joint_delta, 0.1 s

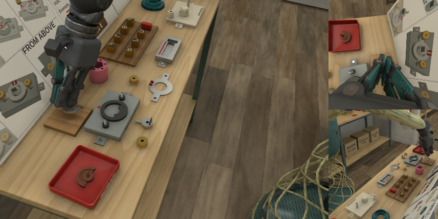R joints 126 33 36 90 -55 -38 2, 904 -217 78, 34 24 -91, 53 -85 -3, 4. Torso joints 571. Camera 851 292 567, -23 -65 -73, -97 24 8

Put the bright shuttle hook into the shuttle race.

R568429413541494514735496
